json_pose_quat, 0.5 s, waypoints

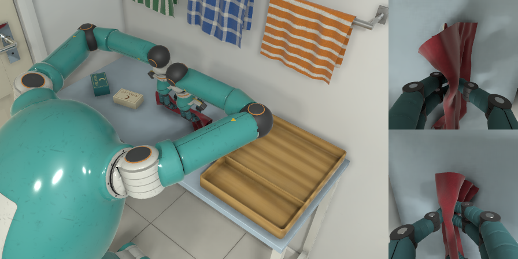R 511 -52 57, 37 -1 -93, -93 0 -37, 0, tips 0 -16 145, 12 2 146, -12 2 146. L 515 57 52, 25 0 -97, 97 0 25, 0, tips 0 11 145, 12 -6 147, -12 -4 147. Base. Camera -294 -730 966, 56 47 -68, 65 -76 1
{"right": {"position": [0.511, -0.052, 0.057], "rotation": [0.130, -0.695, 0.695, -0.134], "gripper": 0.000, "thumb": [0.000, -0.016, 0.145], "index": [0.012, 0.002, 0.146], "middle": [-0.012, 0.002, 0.146]}, "left": {"position": [0.515, 0.057, 0.052], "rotation": [0.092, 0.702, 0.700, 0.089], "gripper": 0.000, "thumb": [0.000, 0.011, 0.145], "index": [0.012, -0.006, 0.147], "middle": [-0.012, -0.004, 0.147]}, "base": [0.000, 0.000, 0.000]}

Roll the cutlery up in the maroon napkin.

{"right": {"position": [0.498, -0.052, 0.073], "rotation": [0.118, -0.694, 0.700, -0.119], "thumb": [0.000, -0.006, 0.141], "index": [0.012, -0.006, 0.142], "middle": [-0.012, -0.006, 0.143]}, "left": {"position": [0.503, 0.057, 0.068], "rotation": [0.086, 0.703, 0.701, 0.084], "thumb": [0.000, 0.000, 0.140], "index": [0.012, 0.003, 0.143], "middle": [-0.012, 0.004, 0.143]}}
